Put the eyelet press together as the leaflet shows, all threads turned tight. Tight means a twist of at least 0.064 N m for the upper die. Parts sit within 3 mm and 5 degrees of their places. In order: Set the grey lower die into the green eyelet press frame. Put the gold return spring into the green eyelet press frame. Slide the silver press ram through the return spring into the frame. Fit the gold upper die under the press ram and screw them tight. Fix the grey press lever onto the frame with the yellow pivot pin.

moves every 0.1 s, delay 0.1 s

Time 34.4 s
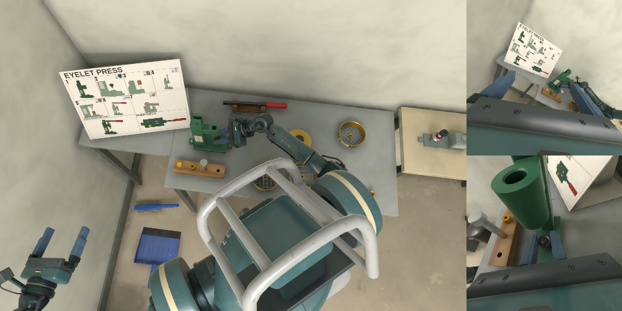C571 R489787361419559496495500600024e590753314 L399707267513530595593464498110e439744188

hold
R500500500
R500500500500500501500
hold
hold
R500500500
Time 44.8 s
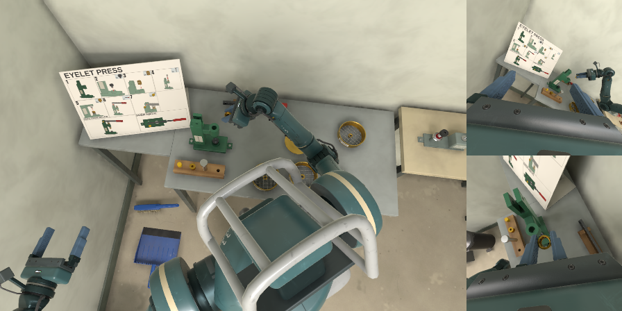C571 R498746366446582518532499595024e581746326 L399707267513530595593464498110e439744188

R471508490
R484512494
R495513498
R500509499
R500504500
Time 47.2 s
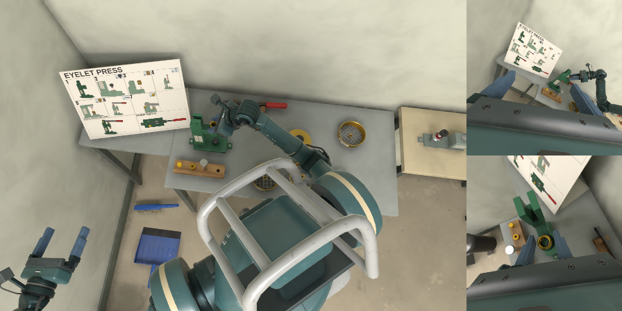C571 R488755362445582518531500595036e575749323 L399707267513530595593464498110e439744188

R511483495e502499501
R512481490500499500500
R511484482500496501506
R506490472500493502500
R498501463500489503500
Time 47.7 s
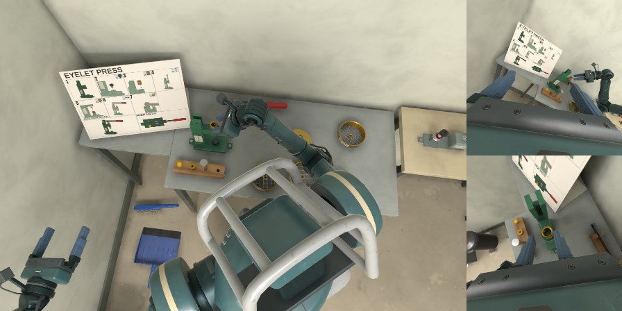C571 R493747357444581517529500596038e577749323 L399707267513530595593464498110e439744188

R489511459500486505500e506512481
R482519462500485506500e504513478
R477525467501485506500
R478527475501487505500
R481527483500491504500
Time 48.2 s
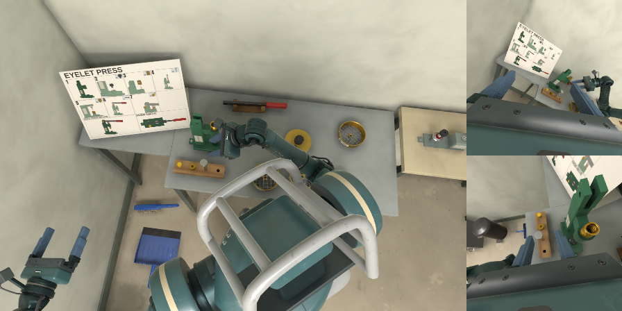C571 R486754337435576503505500600042e580754314 L399707267513530595593464498110e439744188

R485523490500495503500
R491518496
R495511499
hold
R500501500
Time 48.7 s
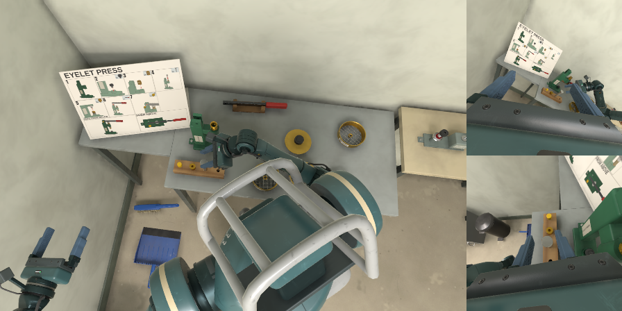C571 R479765332432573497495500600042e580756310 L399707267513530595593464498110e439744188

hold
hold
hold
R499507500
R497514500
R497518500
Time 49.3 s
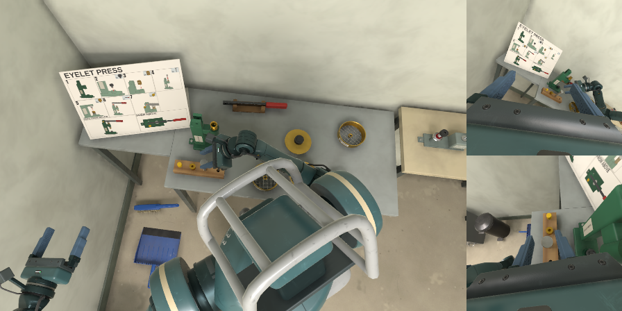C571 R479767332432573497496500600042e581756310 L399707267513530595593464498110e439744188

R497518500e500503492
R499515500
R500510500
R500505500
R500502500
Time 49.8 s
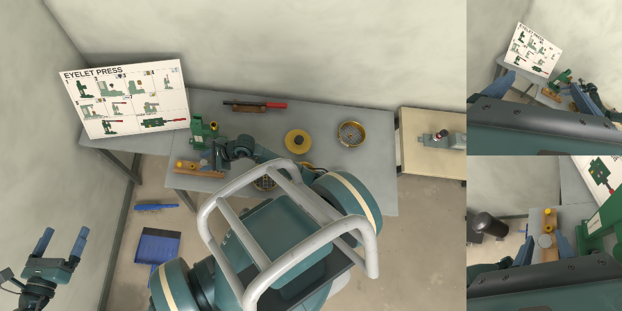C571 R478775332432573497496500600042e581757306 L399707267513530595593464498110e439744188

hold
R500500500501500500460
R500500500501500500460
R500500500500500500460
R500500500500500500466
hold
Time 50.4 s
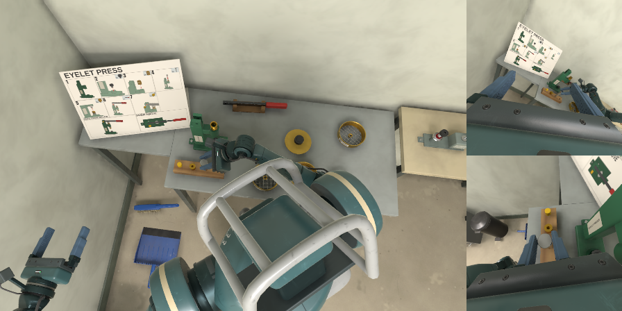C571 R478775332432573497496499600027e581757306 L399707267513530595593464498110e439744188

hold
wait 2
R500490500
R500480501
R501470501
R502464501
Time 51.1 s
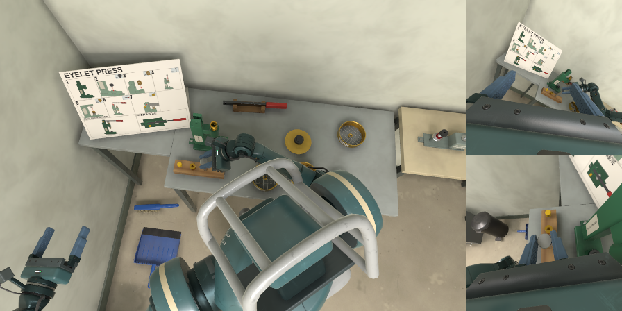C571 R478771333432573498496499600027e581757308 L399707267513530595593464498110e439744188

R506454504500502500500e490494515
R511446508499505500500e487492518
R513441517499506500500e484487525
R513440527500507500500e482481532
R511445535500507500500e482476534
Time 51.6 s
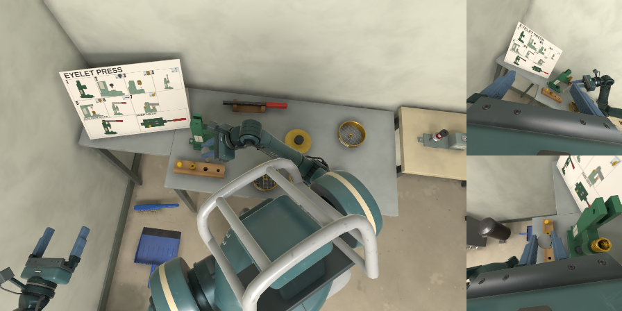C571 R482746336432573501501500600027e575753317 L399707267513530595593464498110e439744188

R508452539500507500500e490471536
R507460538500506500500e499469535
R506469533500504500500e500474527
R505479527501503501500
R503490521
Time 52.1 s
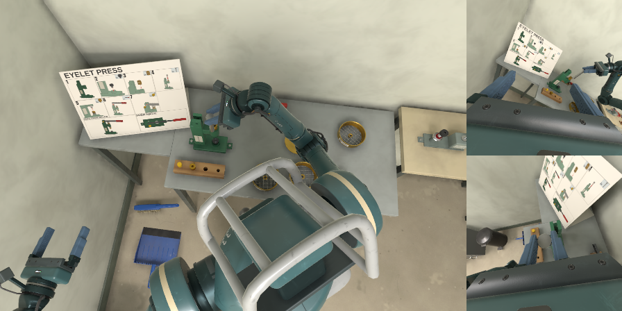C571 R487722355433574508512501599027e570738335 L399707267513530595593464498110e439744188

R502502512
R501509505500500500500
R501509501
hold
R500500499
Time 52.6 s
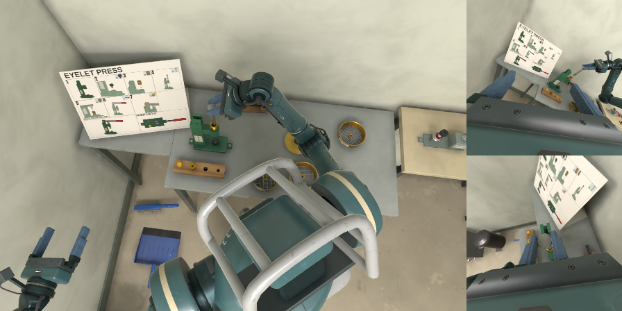C571 R488722361432573509514500599027e571737336 L399707267513530595593464498110e439744188

hold
hold
hold
hold
R500506500
R499514500
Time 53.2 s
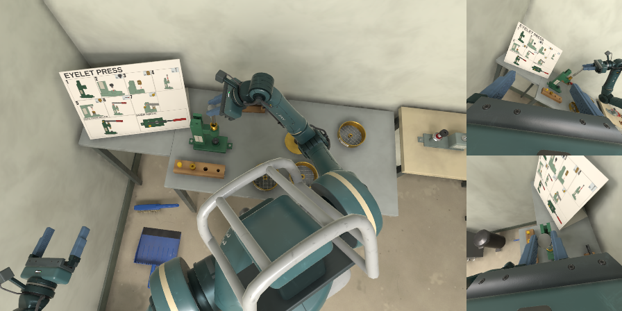C571 R488722361432573510514500599027e572737336 L399707267513530595593464498110e439744188

R500518500
R500518499
R500517499
R500515500
R501508500
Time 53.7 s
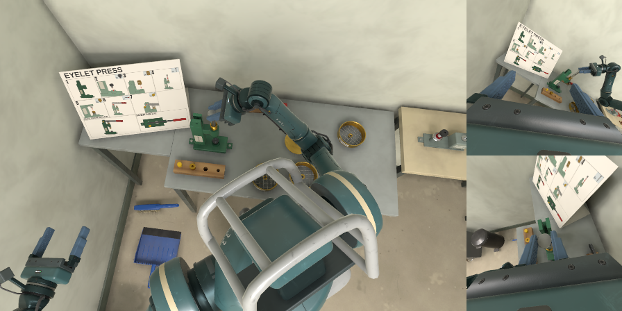C571 R488732361433573510514500599027e575741332 L399707267513530595593464498110e439744188

R501502500
hold
hold
R500501500e497502498
R500503500
R500505500
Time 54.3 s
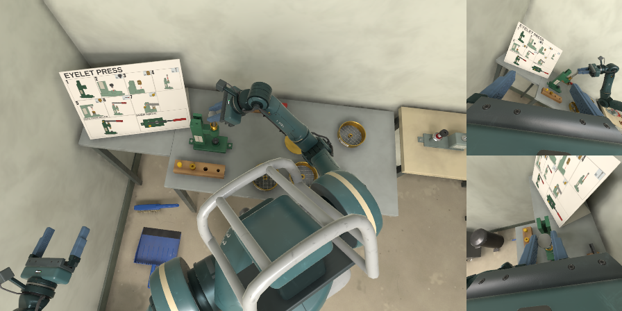C571 R488734361433573509514500599027e576742331 L399707267513530595593464498110e439744188

R500505500
R500505499
hold
R500500500501500500500
hold
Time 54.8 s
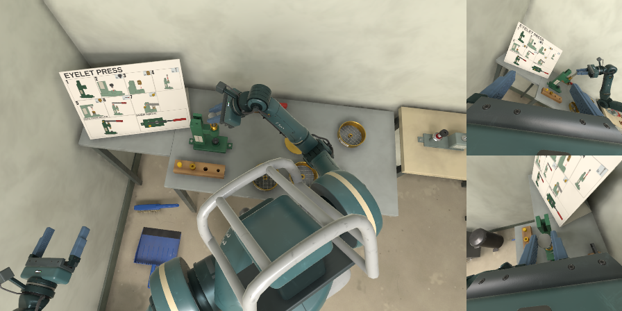C571 R488736361433573510514500599027e576743330 L399707267513530595593464498110e439744188

hold
R500509500
R500519500
R501525500
R501523500
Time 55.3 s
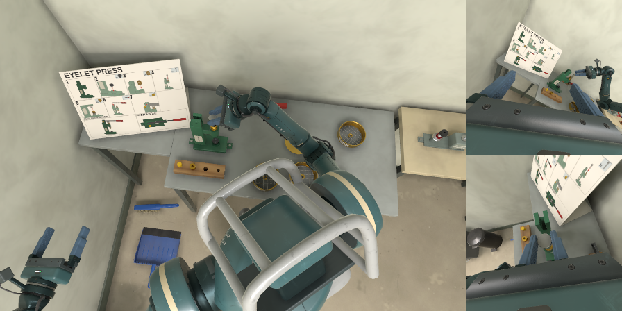C571 R488741361433573510514499599027e578745328 L399707267513530595593464498110e439744188

R500520500
R500515500
R500508499
hold
hold
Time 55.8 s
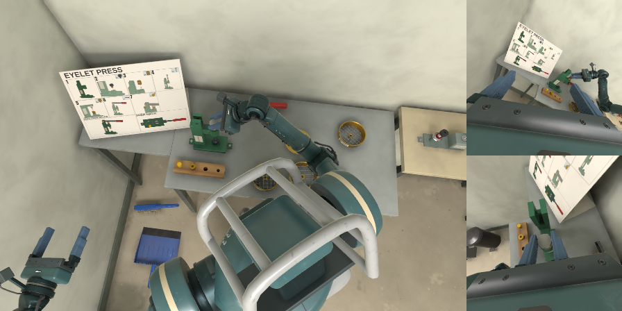C571 R488749361433573510514499599027e581748324 L399707267513530595593464498110e439744188

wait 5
R500499500500500500511
hold
hold
hold
R504497499
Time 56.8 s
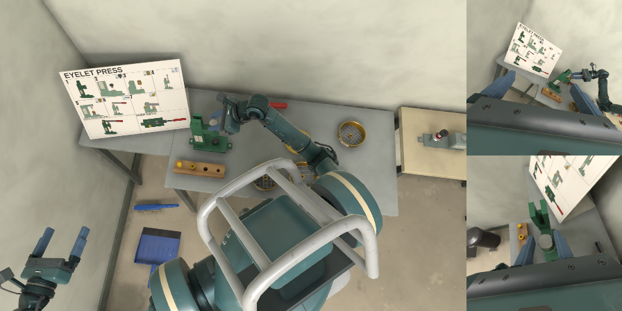C571 R488749361433573510514499599038e581747324 L399707267513530595593464498110e439744188

R510490498e503500500
R514487493
R514488485499499502500
R510494474499497505500
R505501463500495509500
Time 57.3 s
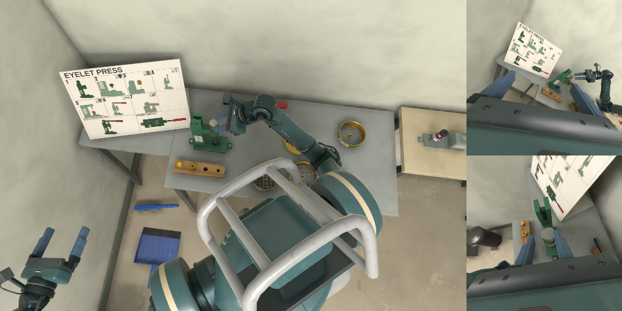C571 R493744358432573510513499599038e584748324 L399707267513530595593464498110e439744188

R497512459500494511500
R488522463500494512500
R478532470500494513500e506517459
R470543479500494513500e497515463
R466548487500494511500e490511474
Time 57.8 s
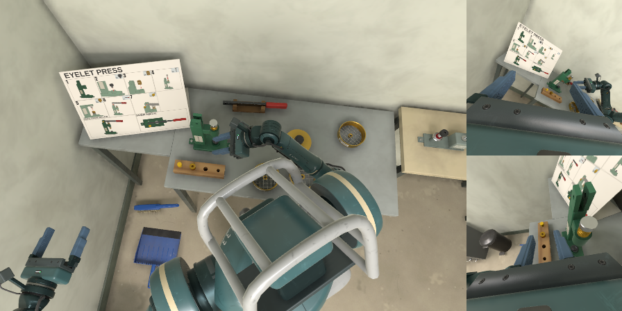C571 R489753339418558502503501600038e592756306 L399707267513530595593464498110e439744188

R467547493501496508500
R470542496501497506500
R475535497
R481528498500500501500
R487520499
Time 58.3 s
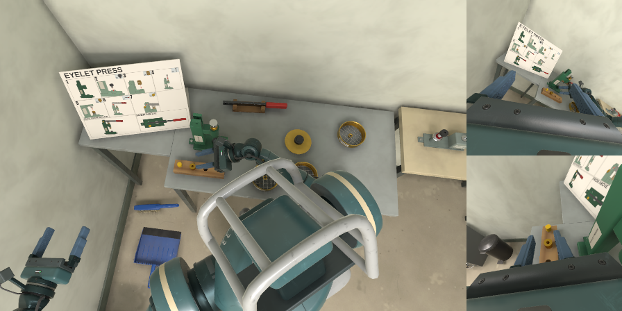C571 R473776334411546496495500600038e585760298 L399707267513530595593464498110e439744188

R493512500500500500500
hold
hold
hold
hold
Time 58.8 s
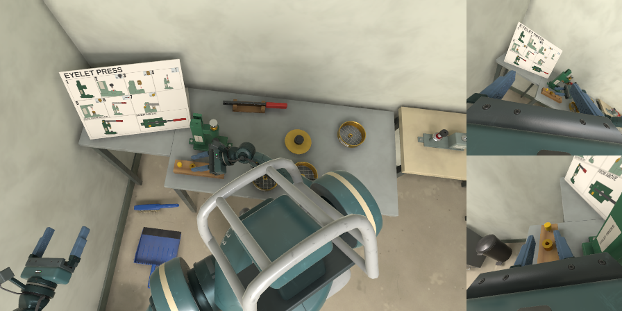C571 R469782334411546496495500600038e582760297 L399707267513530595593464498110e439744188

hold
hold
hold
R500501501
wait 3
R498508500
R495516500
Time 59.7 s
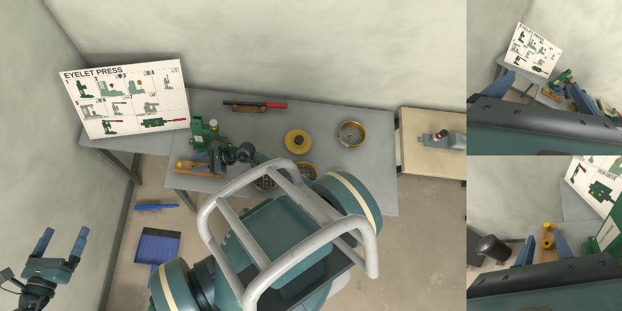C571 R469783334411546496495500600038e582760297 L399707267513530595593464498110e439744188

R495519500
R497519500501500500500
R499516500
R500512500
R500506500
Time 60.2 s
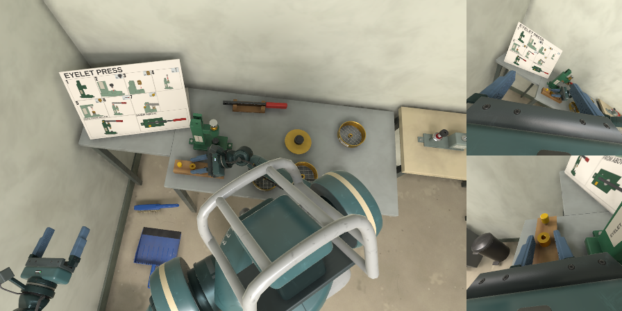C571 R467792334411546496495499600038e580761297 L399707267513530595593464498110e439744188

hold
hold
R501503500500500500462
hold
R501503500500500499500
hold
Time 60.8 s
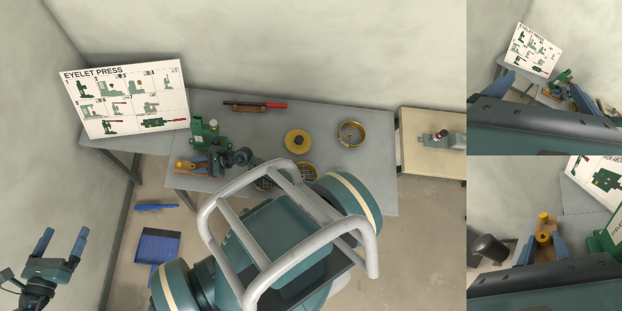C571 R467793334410544496495499600028e579761297 L399707267513530595593464498110e439744188

hold
hold
hold
hold
hold
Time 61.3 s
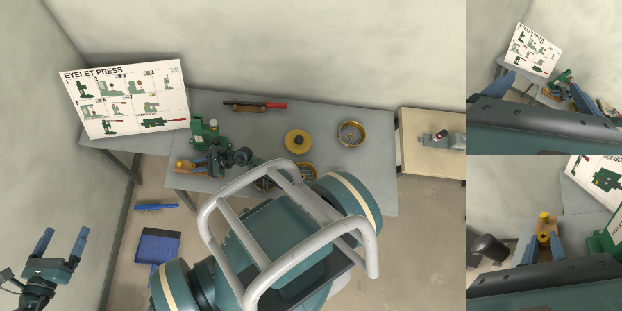C571 R467793334411545496495499600023e579761297 L399707267513530595593464498110e439744188

hold
hold
R501494500 L505500508500500500460
R502486500 L511501518499500499460
R508480500e507500498 L518501528496498496460
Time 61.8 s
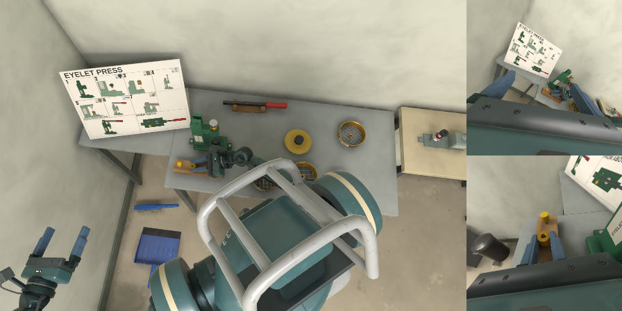C571 R467792334411545496495499600023e580761297 L399707268513530595593464498110e439744188

R517483500 L523501534494497493460
R527489502 L527503539490495488460
R536495507 L529504543486492483460
R541497519499500501500 L530504542483490481462
R541495529499501501500 L529505539482489480500
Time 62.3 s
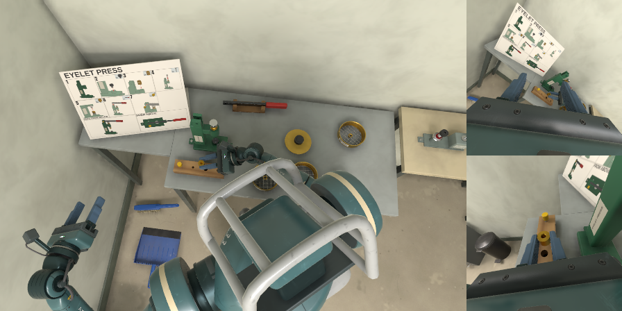C571 R479785336411546497496499600023e590759297 L412709287513542590585449512064e430738189

R534494531e520491510 L525505532484489483500
R524496525 L520504525487490487500
R519497522 L518503522489491489500
R516497520 L517504520490491490500e476466525
R513497517 L515504518490491491500e484490534
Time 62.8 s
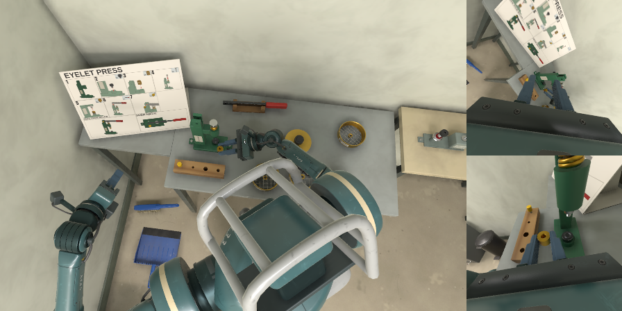C571 R495782349411545497496500600023e600755302 L424712304511562578563435543035e408715196

R510497514 L514503517491491491500e492510545
R510498513 L515503517491491492500e497517550
R508498514 L519504520489490491500e500515556
R503498514 L526506527486486489500e504511570
R495498513 L532509532483482487500
